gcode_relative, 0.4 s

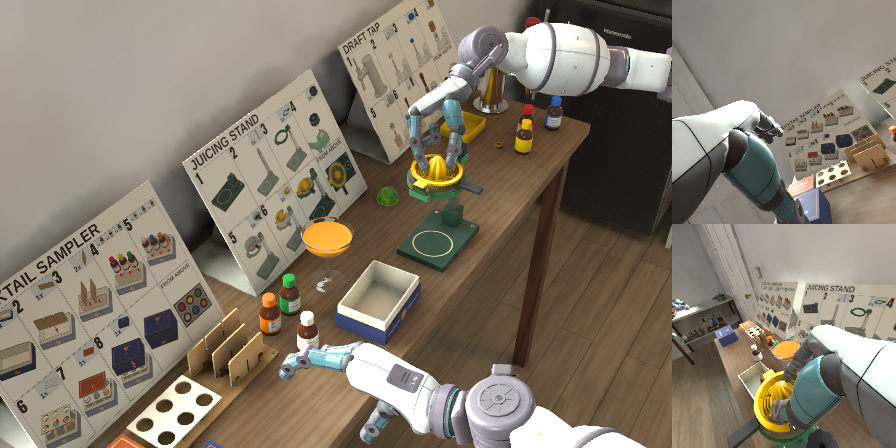R 687 -225 218, -29 64 -71, 91 42 1, 15, tips 22 34 153, 23 81 155, 9 56 78. L 675 414 248, 64 -6 -77, -76 7 -64, 119, tips 21 14 152, 30 -130 154, 6 -130 154. Base. Camera 423 1129 1163, 26 -74 -63, -95 -33 0

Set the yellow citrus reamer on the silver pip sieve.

T1 G91 G1 X0.1 Y0.1 Z-8.0 A0.0 B0.0 C0.0 S0.0
T1 M100 (thumb) 0.2 -3.0 1.2
T1 M100 (index) -1.0 2.2 0.3
